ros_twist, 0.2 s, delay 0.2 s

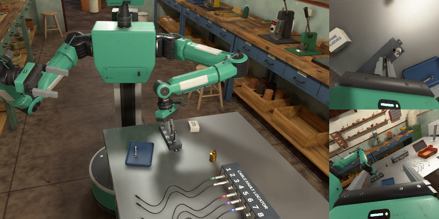R 674 -195 381, 7 98 -17, 97 -10 -20, 110. L 501 212 51, 18 19 -97, 76 -65 1, 10. Camera 1544 65 792, -85 10 -51, 9 100 4

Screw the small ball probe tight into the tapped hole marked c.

right_twist: {linear: {x: 0.000, y: 0.000, z: 0.000}, angular: {x: 0.00, y: 0.00, z: 0.00}}
right_gripper: {position: 0.110}
left_twist: {linear: {x: 0.007, y: -0.002, z: 0.001}, angular: {x: -0.01, y: -0.04, z: 1.12}}
left_gripper: {position: 0.000}
